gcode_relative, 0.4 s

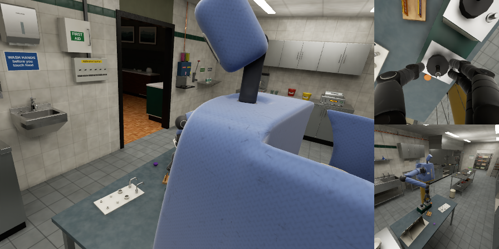R 591 -418 172, 0 0 -100, -84 -55 0, 56, tips 0 -40 176, 15 39 178, -15 39 178. Base. Camera -133 421 921, 60 -72 -34, -75 -66 8

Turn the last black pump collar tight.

G91 G1 X-1.3 Y0.2 Z-0.2 A-0.1 B-0.3 C42.0 S56.7
